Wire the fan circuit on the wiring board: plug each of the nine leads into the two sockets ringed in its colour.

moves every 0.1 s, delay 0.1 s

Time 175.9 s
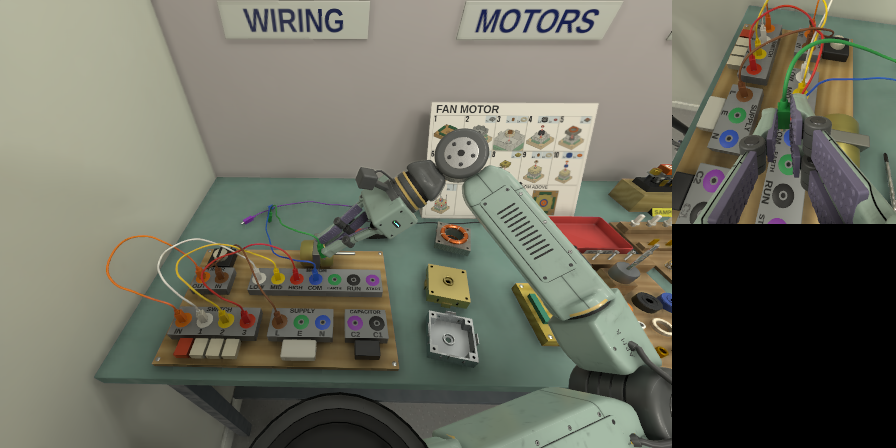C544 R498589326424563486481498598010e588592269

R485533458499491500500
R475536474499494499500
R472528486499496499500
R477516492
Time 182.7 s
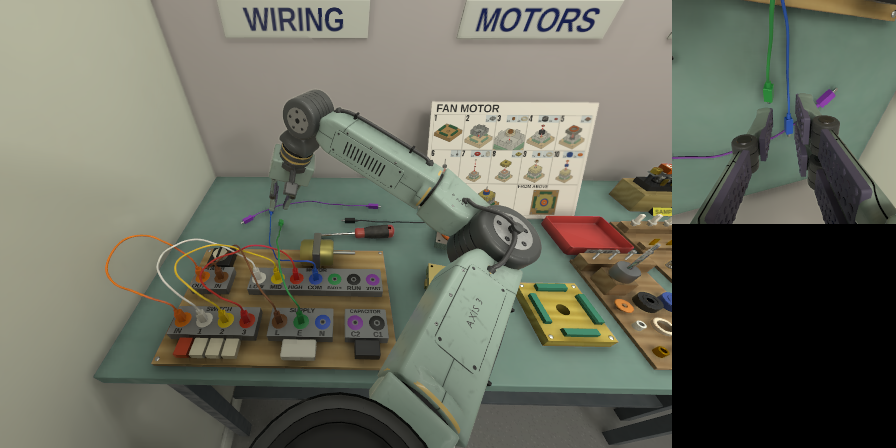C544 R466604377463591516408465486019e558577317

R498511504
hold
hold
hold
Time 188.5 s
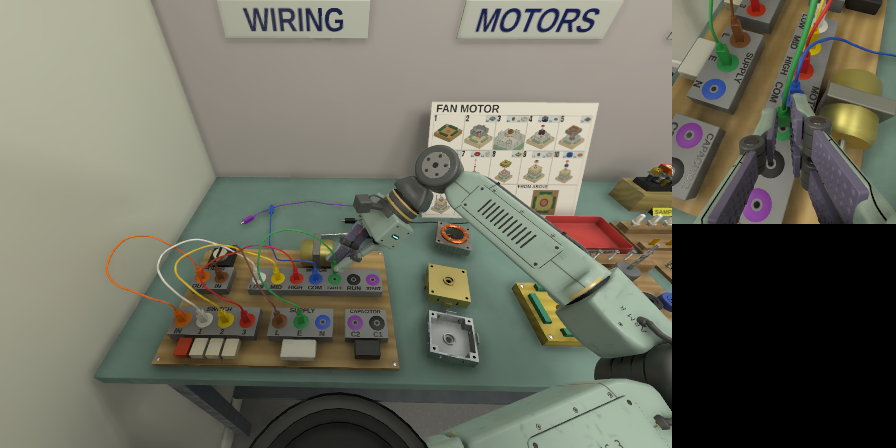C544 R503605333434572480470499595010e589581270

R500509500
R500507500500500500500
R500505500
hold
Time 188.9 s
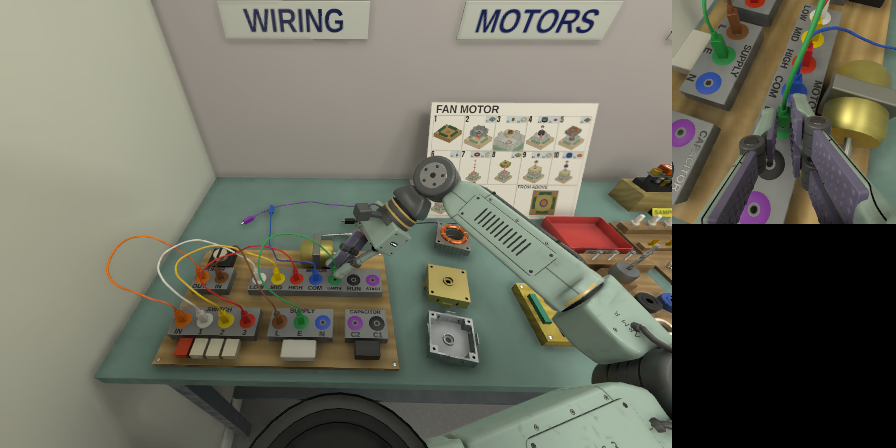C544 R503610333433572480470499595010e589583269

hold
R500504500
hold
R500504501500500499500
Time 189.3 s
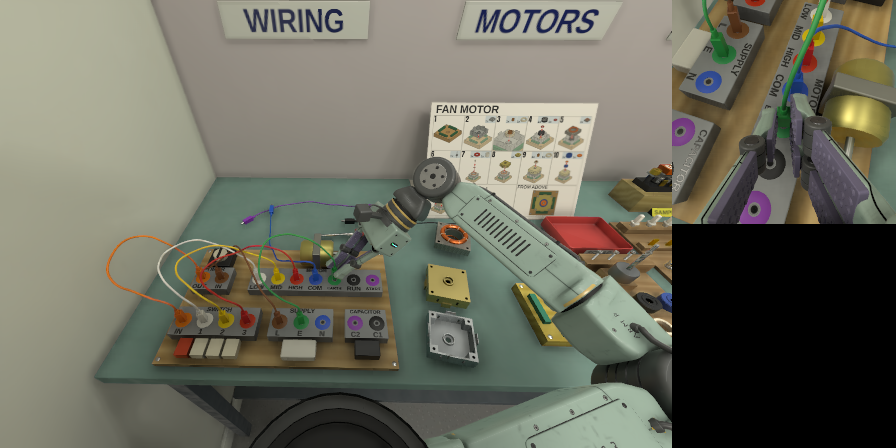C543 R503610333433572479470500595010e589583269

R500505501500500498500
R500505501501500497500
R500505501502500496500
R500506501502500495500
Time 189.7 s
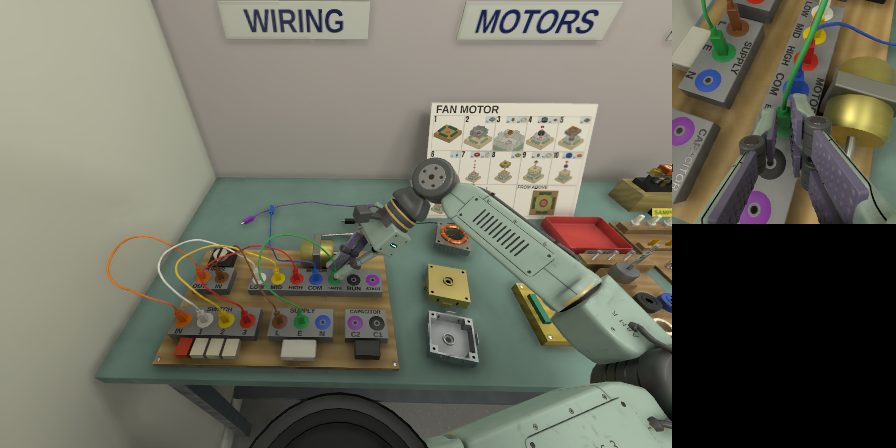C543 R503610333434572479470500595010e589583269

R500507501501501494500
R501509501
R501510501
R501509501501500498500
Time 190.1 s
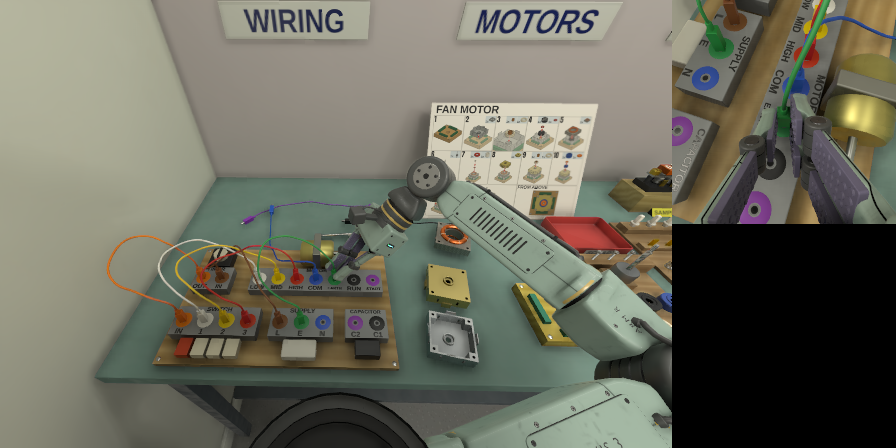C543 R502611333437576481470500595010e589581270

hold
hold
R501503501
R501498501
R501497501
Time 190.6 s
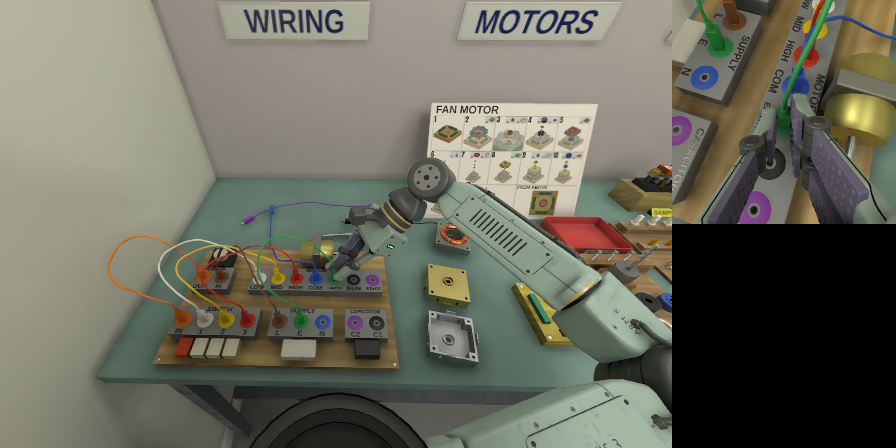C543 R502611333437575481470499595010e589581270

hold
hold
R502499501
R502500501500500500510
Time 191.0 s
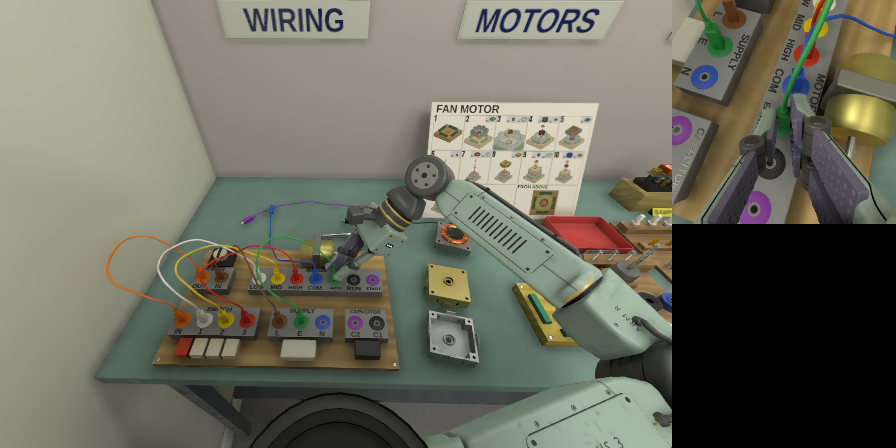C544 R502611333439577481470500595010e589580270

R502500501500500500509
hold
hold
R501499500
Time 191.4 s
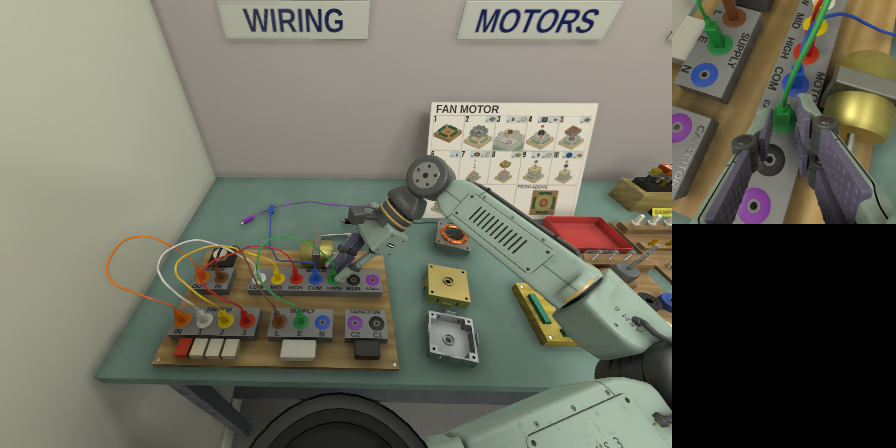C544 R503611333438576481470500595019e589581270

R506490502
R513479505500499499500
R518464509502495496500e496472509
R518453514503489492500
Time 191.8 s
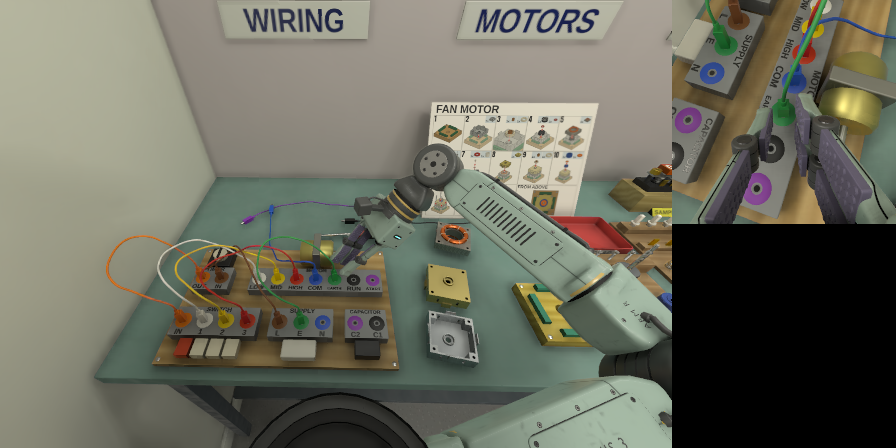C544 R506605334440577480469500595019e589578270

R505450519505484487500
R488455525507480485500
R472468532509479484500
R462481539511479485500e455463557
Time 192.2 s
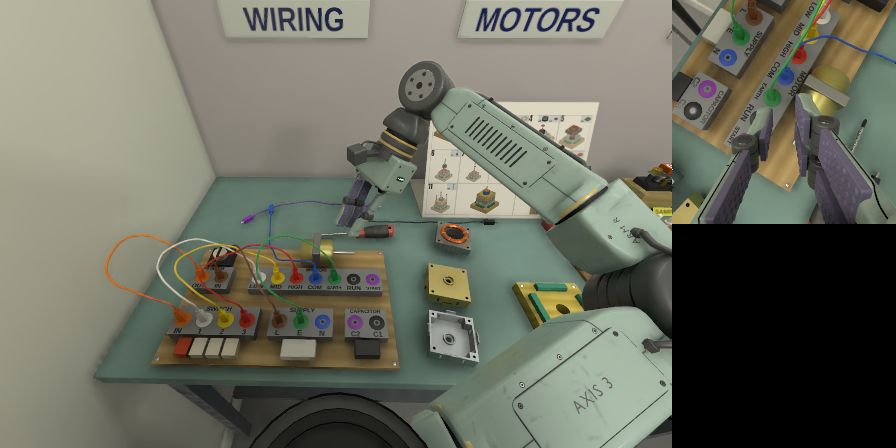C543 R506585343460588476447499585019e581561284

R458491542512479486500e451470553
R457496542513478486500e449477548
R455498543515478487500e447482544
R456499543516478488500e449485535
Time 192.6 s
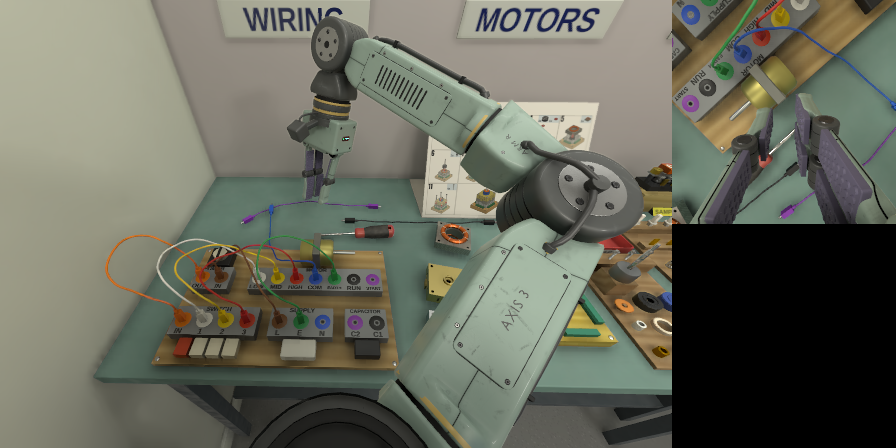C544 R489581360486597483423500564019e561548306

R456500543517478490500e451488529
R456502543518477491500e455492524
R457510542519477492500e462498520
R459520539520477494500e473505516
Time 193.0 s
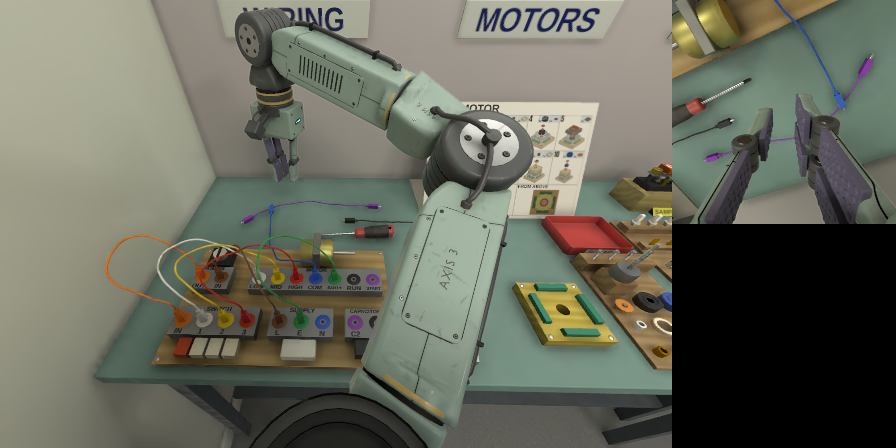C544 R471581378502600504407500536019e540543319

R466534533520477496500e490516512
R473545527520477497500e503532512
R480550520519479499500e513538509
R484547514517481501500e517533504
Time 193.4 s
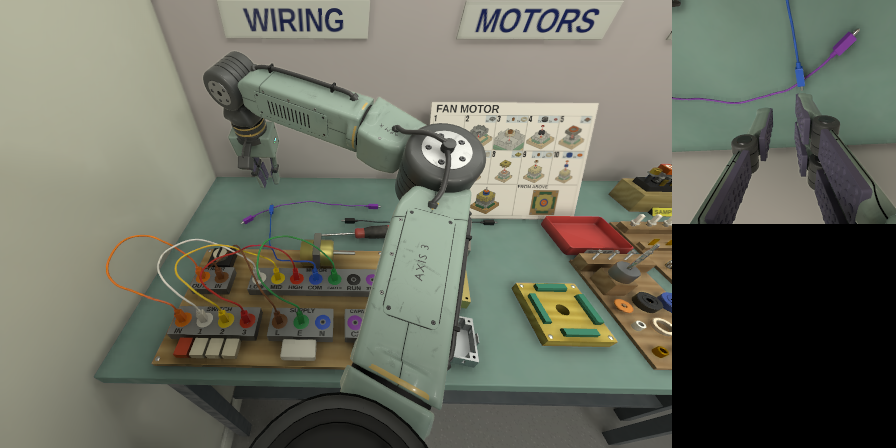C544 R458596391502595531400501505019e533549326

R489539509512486501500e514524501
R493528505507492501500e508517501
R496516503e503509501
hold
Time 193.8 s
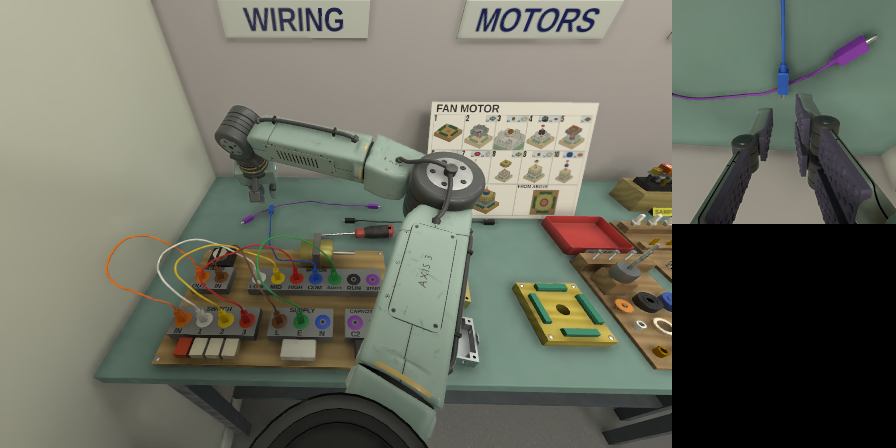C544 R454610394495589545401500488019e538559327

hold
hold
R501508499
R501514498
R501518498500501500500
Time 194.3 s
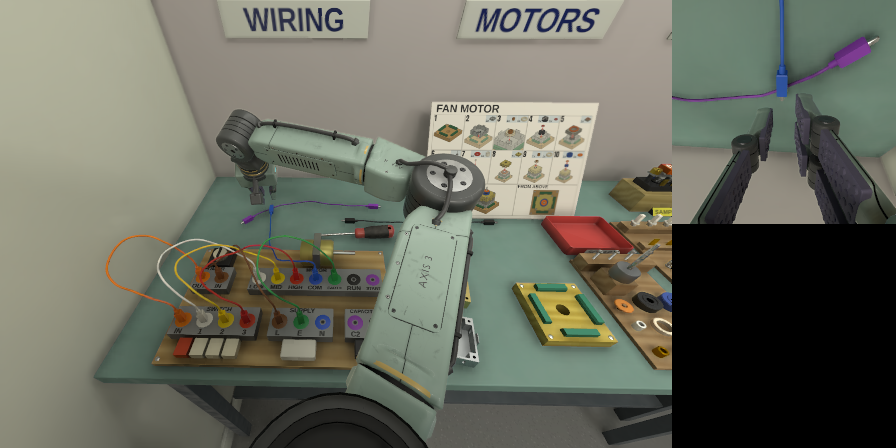C544 R454611394494589545401500488019e538561327

R501517499
R501515499
R500513500
R500510500
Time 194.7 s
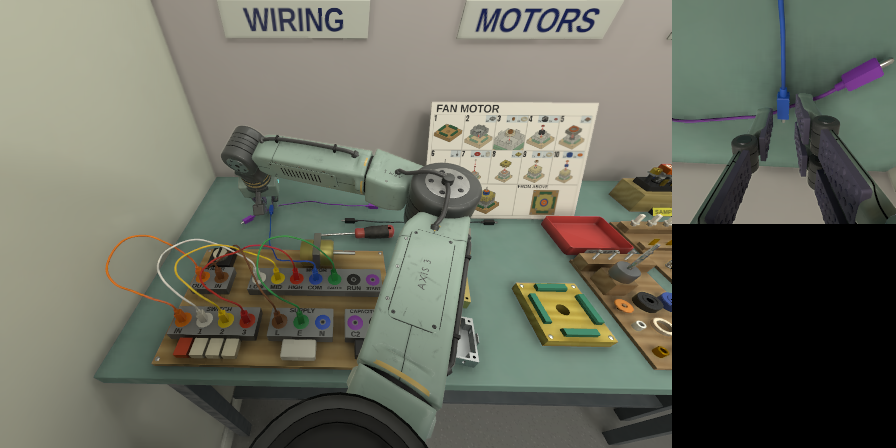C544 R454618394495589545401500489019e539564328

R500507500
hold
hold
R500502500500500500481
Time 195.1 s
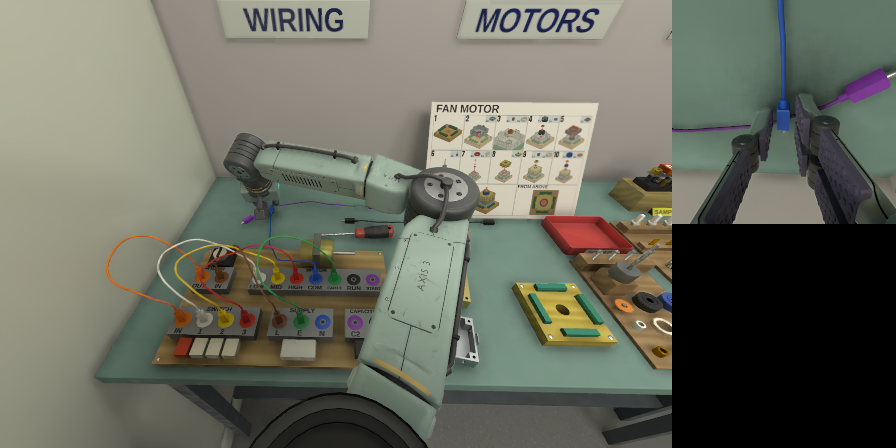C543 R454621394495589546401500489019e539566328

hold
hold
hold
hold
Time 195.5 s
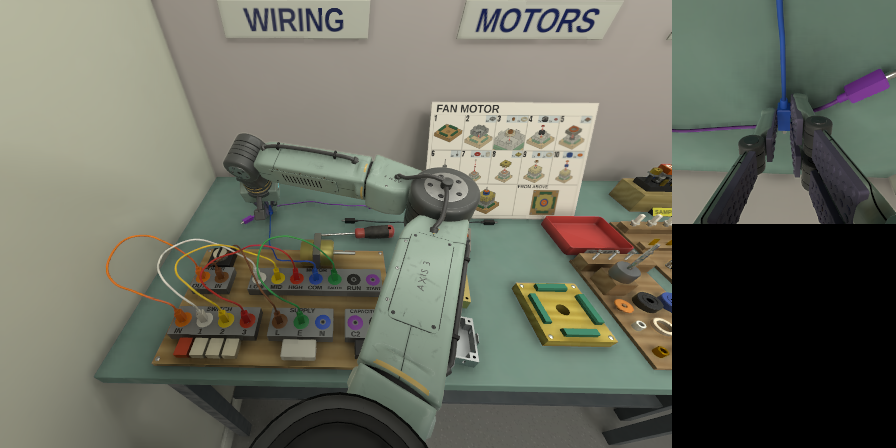C543 R454621394494589546401499489011e539566328

hold
hold
hold
R502489499499501499500e498490499
R503475498497502499500e497483498
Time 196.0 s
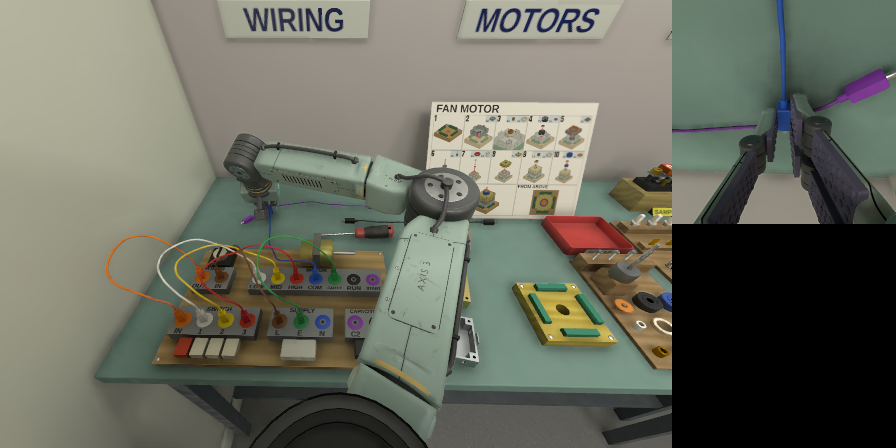C543 R454621394494589546401499489010e539566328

R503456498493507500500e489477500
R505446497487513500500e480473502
R510440493482517500500e477470501
R516444486481518501500e483474498
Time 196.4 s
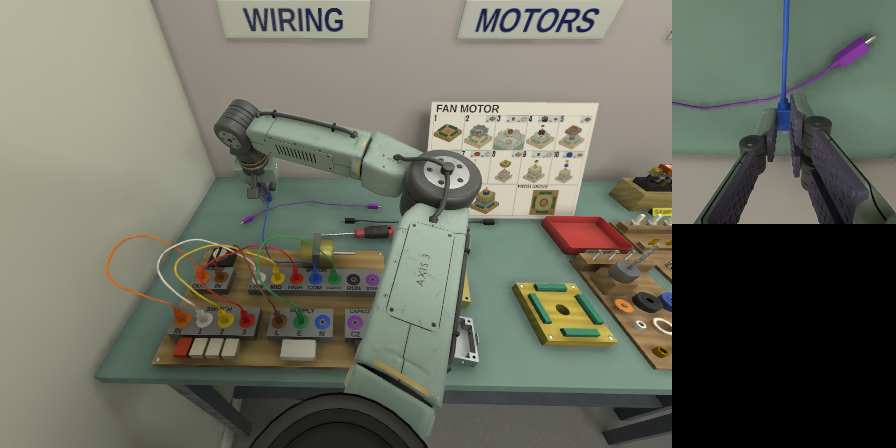C544 R455605393499593537400499499010e535557328

R527457475480519503500e500482493
R537472466480519504500e517490489
R545487461480519505500e532501486
R547496458480519506500e540507482
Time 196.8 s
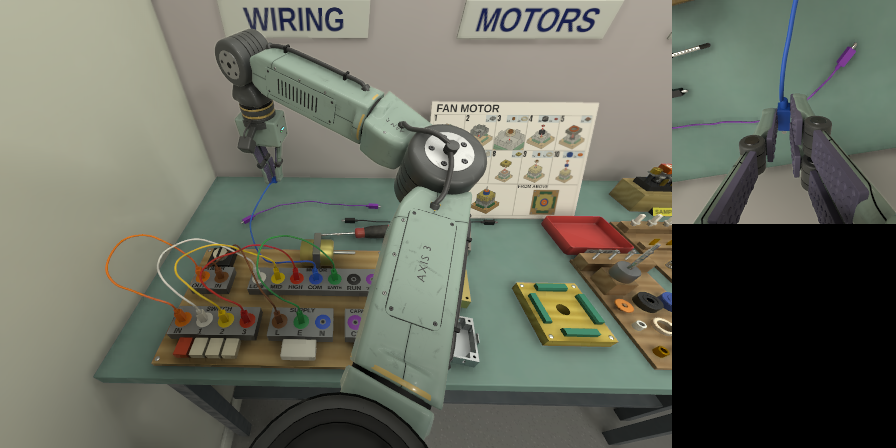C544 R466587383501600510403499526010e535549325

R547501457481519508500e546510477
R547502457481519509500e548502468
R547502457482519510500e549503462
R546502458483519511500e548511460
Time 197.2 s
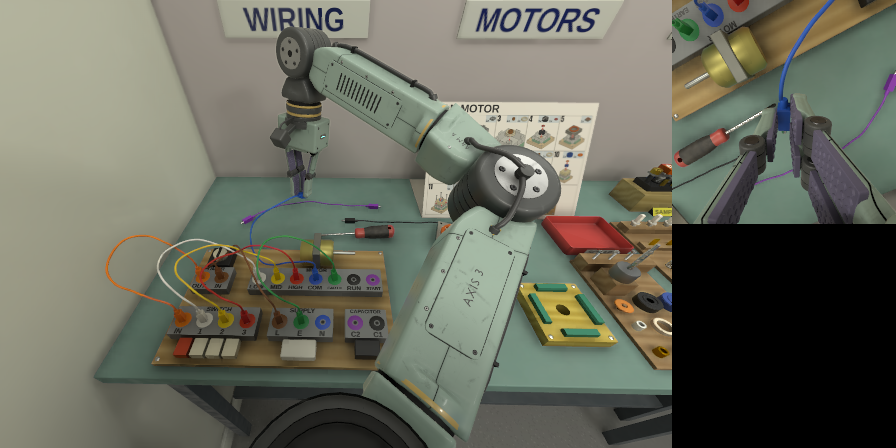C544 R485586366489598485414499551010e554551315

R545502458484518512500e547520457
R544503456485518513500e547524450
R539504452486518514500e544527444
R532506448487518515500e541531437
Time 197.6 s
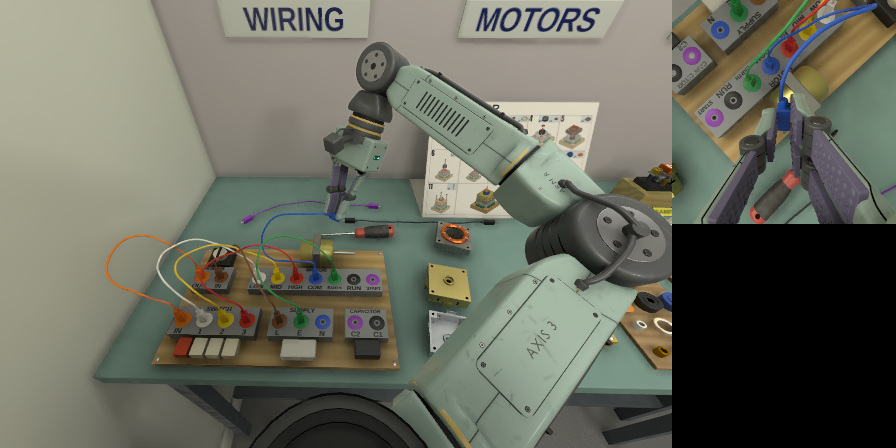C544 R503586348467590470430499572010e574558296

R518509444488518515500e534534435
R504513442489518516500e527544434
R491521444490517517500e520553434
R482527451492516517500
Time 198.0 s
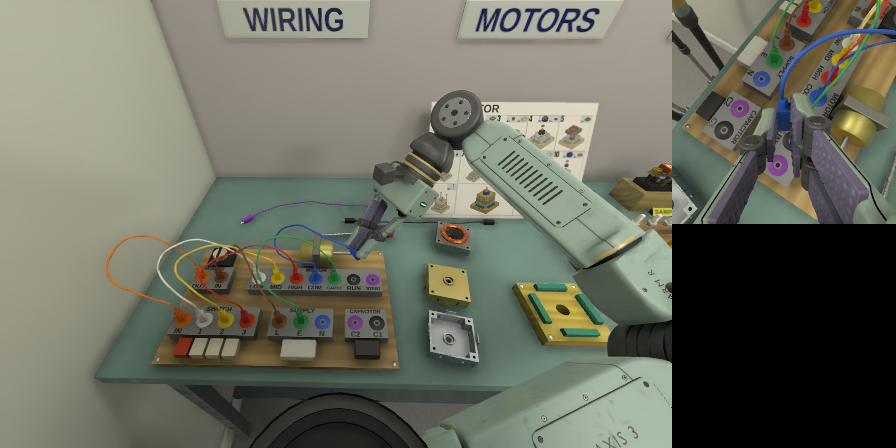C544 R512590326441574468452499588010e588572269

R476531466494513513500
R472532480496509509500
R472526489
R477515492
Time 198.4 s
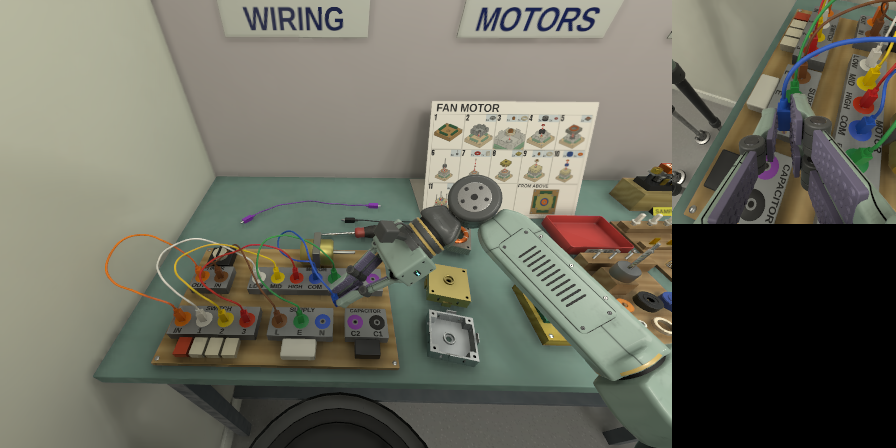C543 R503601311423559475469499595010e591591250

R487506495
hold
hold
hold
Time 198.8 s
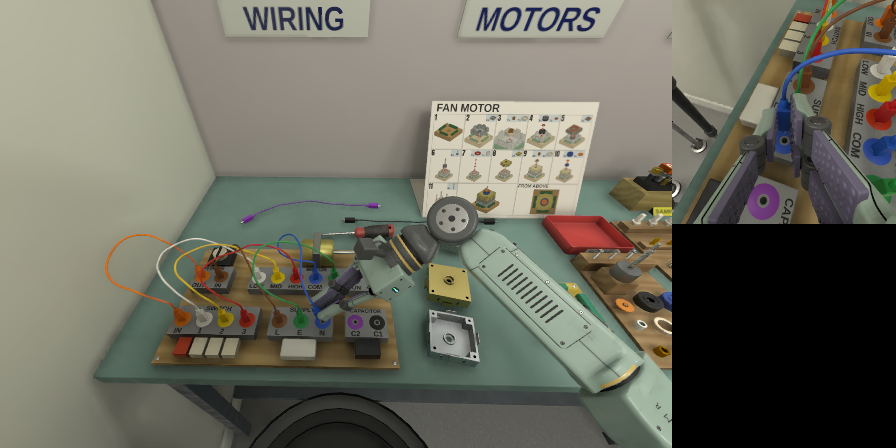C544 R496605309422558476470500595010e591594250

R501504501500500501500
R503509501
R502510501
R501509501
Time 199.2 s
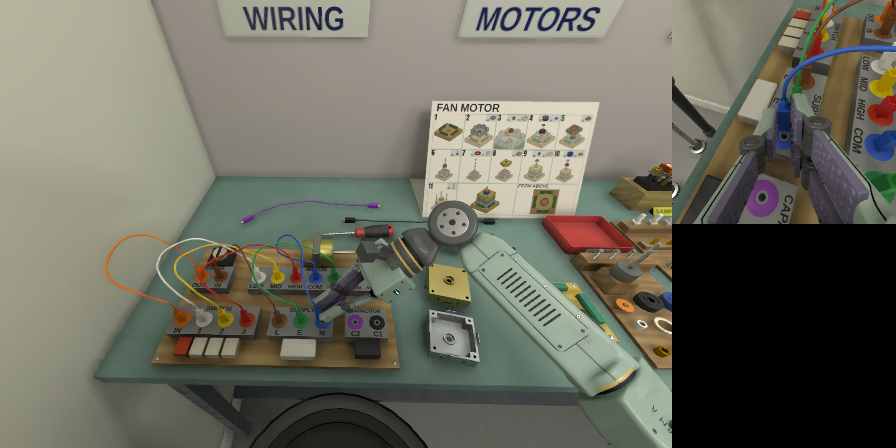C544 R497608309422557476470499595010e590595249

R500507500
R500505500
hold
hold
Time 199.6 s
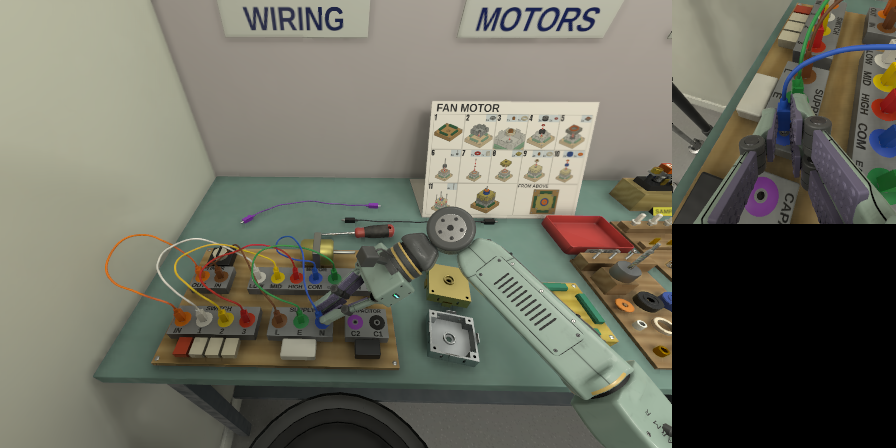C543 R497610309421557476470499595010e590597249

R502501501502500493500
R503500502504501486500e504469506
R503500502505501482500
R503501502505500484500
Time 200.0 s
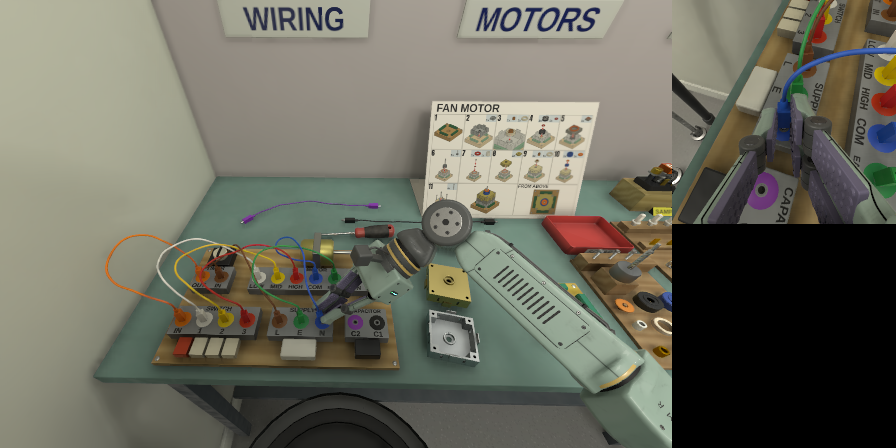C543 R498610309429566478470500595010e591592250

R503504501504500489500
R502508501
R501510501
R501510501
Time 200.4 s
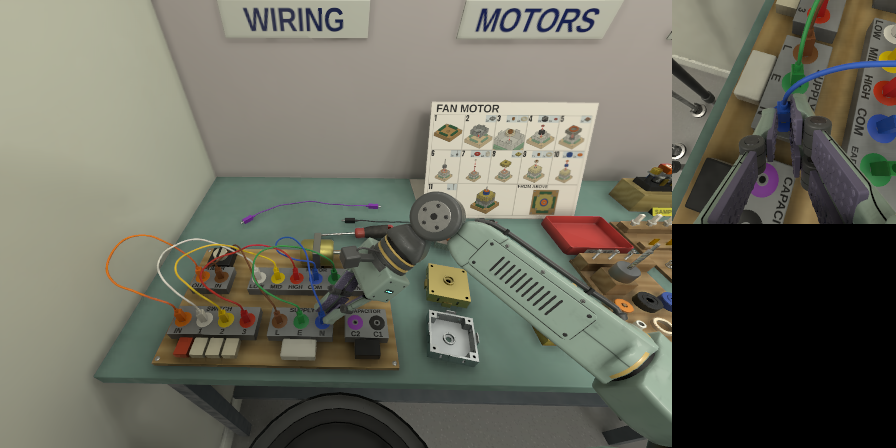C543 R498611310437575481470499596010e591584252

R500508500
R500508500500500498500
hold
hold
R499502500
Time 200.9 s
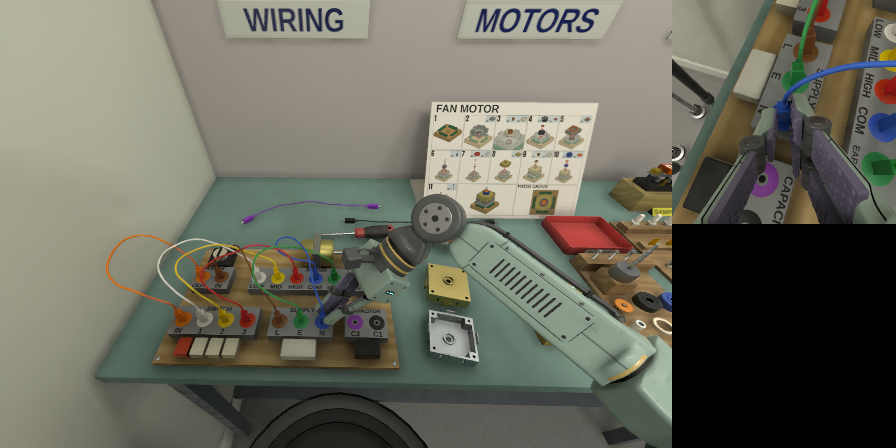C543 R498611310436574481470499596010e591585251

R499498500
R499497500
R500497500
hold
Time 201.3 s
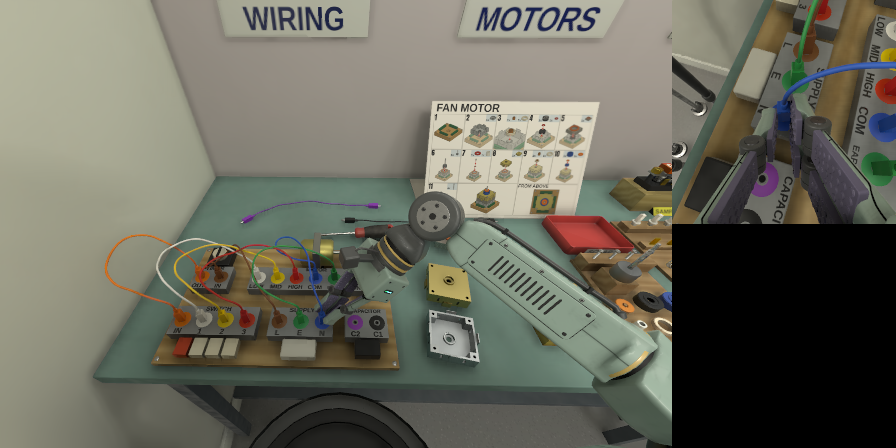C544 R498611309438576481470500595010e591583252

hold
R500499500
R500500501500500501510
R500501501500500501509
R501501500
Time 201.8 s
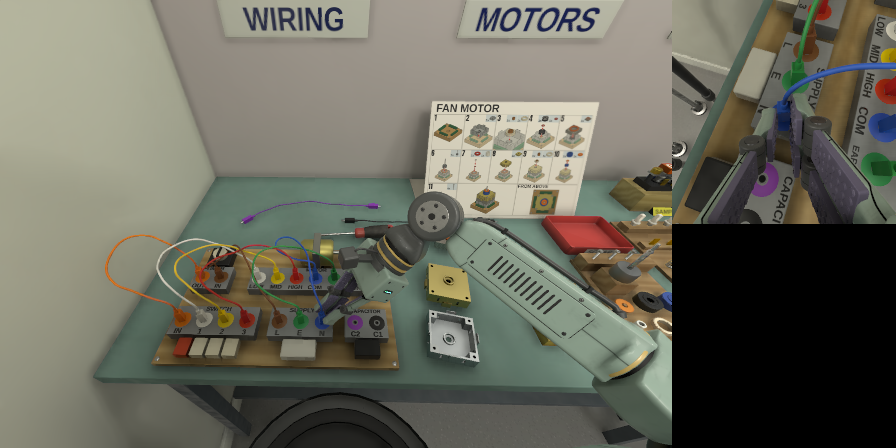C544 R498611309438576481470500595011e591583252

hold
R501498500
R507489502
R514479505500498499500
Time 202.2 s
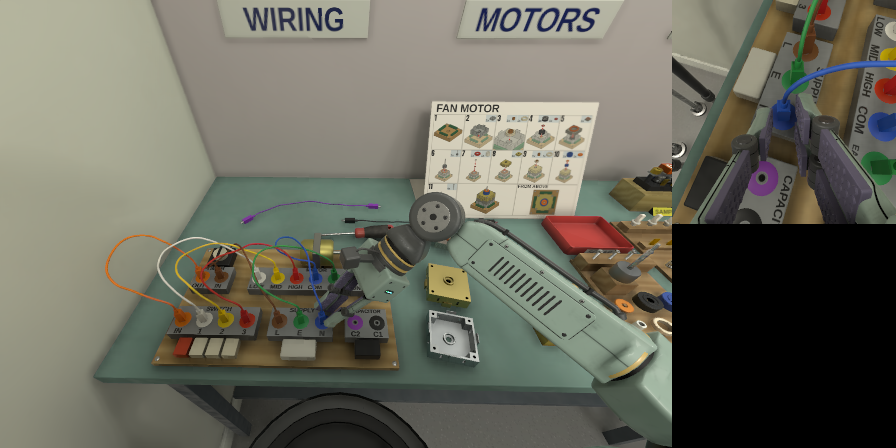C544 R499611310437575481470499595019e591584252

R520468509501490496500e499476517
R520461513503481493500e496468535
R515461515505475491500e491463546
R509464517506471489500e486464553
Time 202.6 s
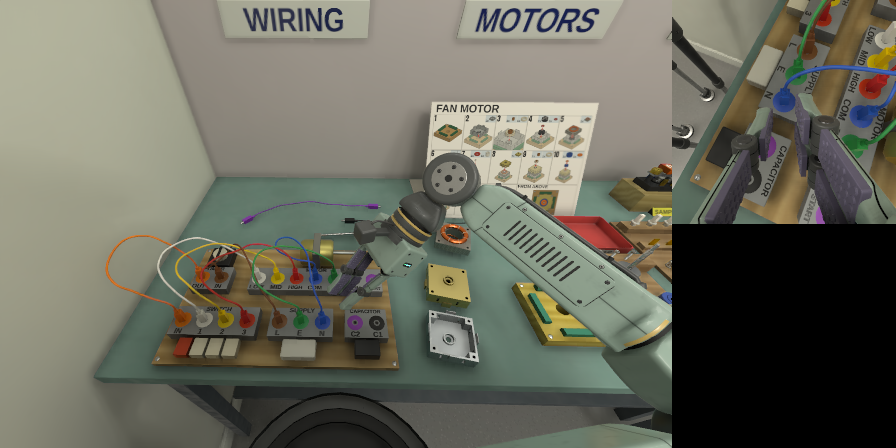C543 R506599313444579475458499591019e591576258

R503470522508469489500e481468556
R500475528509469490500e477465550
R499482532510469491500e474455538
R500488535511469492500e473458531
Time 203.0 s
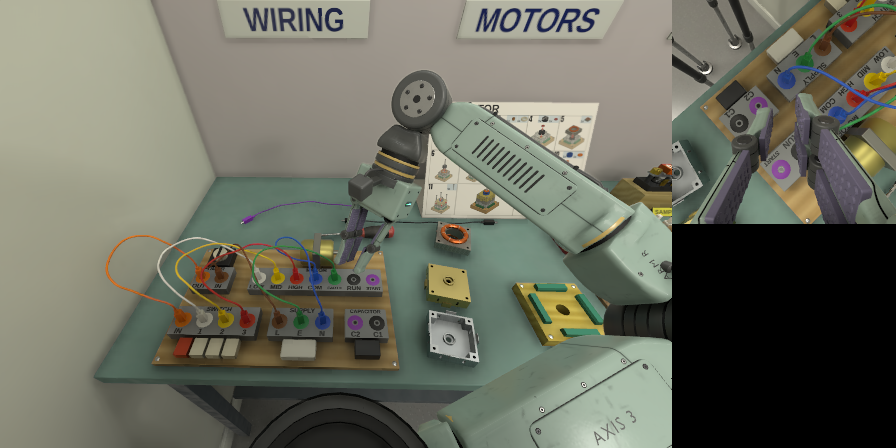C544 R508586322469589466424499565019e584561279

R500493536511470494500e476475529
R500496537512470495500e478479524
R500498537513469496500e482486520
R501499536514470498500e487498519
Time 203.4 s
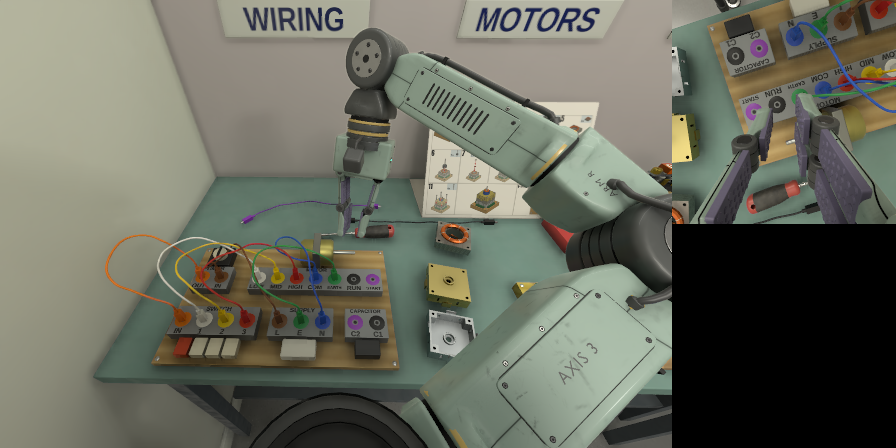C544 R508582337492595471404499527019e573548291

R501500536514469500500e491499513
R502500536514470501500e493495506
R502500535514470502500e496501505
R502501535513470503500e500512507
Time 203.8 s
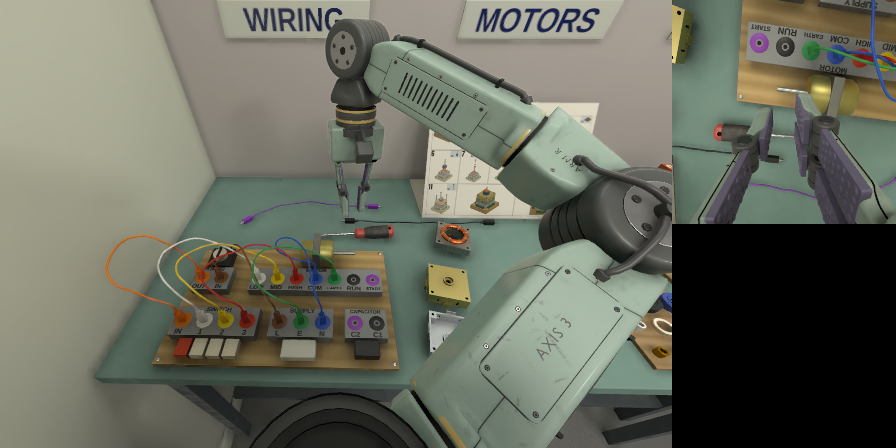C544 R509581352501599489401499483019e569546297

R503504536513469505500e503519508
R504508534512470506500e506516502
R504513532511469507500e508515498
R504518529510470508500e509523499
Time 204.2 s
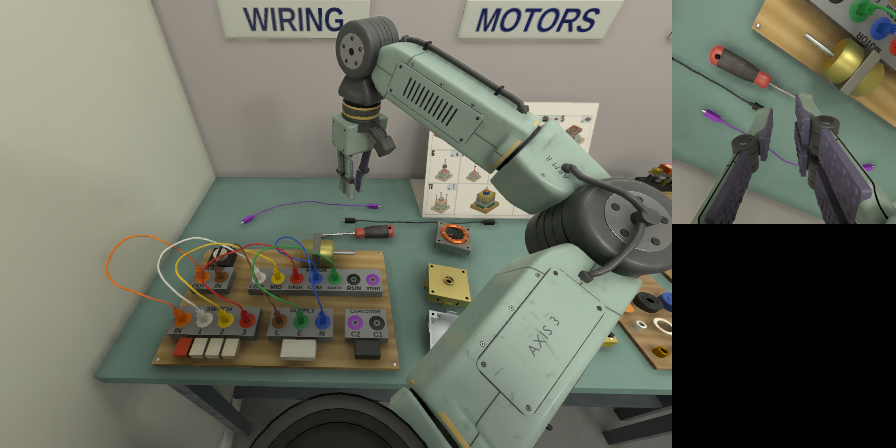C544 R510582366495600506418499442019e569552299

R504524526509470510500e510536502
R503528523508470511500e509542503
R503531518507470511500e507542502
R503533514506470511500e503541504
